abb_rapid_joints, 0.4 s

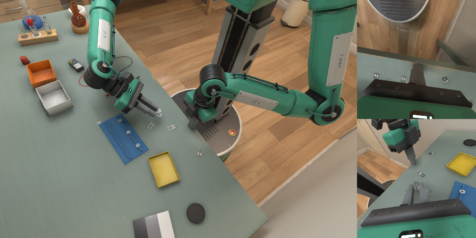R joints 46 17 -73 77 -75 68 -85, 471 85 45, -48 68 -56, 82 57 0, 15. L joints 0 32 -33 124 22 -96 36, 387 199 14, 16 -3 -99, 13 99 -1, 0. Torso joints 735. Camera 731 430 631, -43 -37 -82, -75 66 9
T_ROB_R: MoveAbsJ [45.9,17.2,-73.2,76.8,-74.8,67.9,-84.8], vmax, fine, tool0;
T_ROB_R: g_MoveTo 15.2;
T_ROB_L: MoveAbsJ [-0.2,32.1,-33.0,124.3,22.2,-95.8,36.3], vmax, fine, tool0;
T_ROB_L: g_MoveTo 0.0;
Set_torso [735.1];

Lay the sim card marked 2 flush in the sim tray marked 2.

T_ROB_R: MoveAbsJ [45.9,17.3,-73.2,76.8,-74.8,67.9,-84.8], vmax, fine, tool0;
T_ROB_R: g_MoveTo 9.7;
T_ROB_L: MoveAbsJ [0.1,32.1,-33.1,125.2,22.0,-97.0,36.7], vmax, fine, tool0;
T_ROB_L: g_MoveTo 16.0;
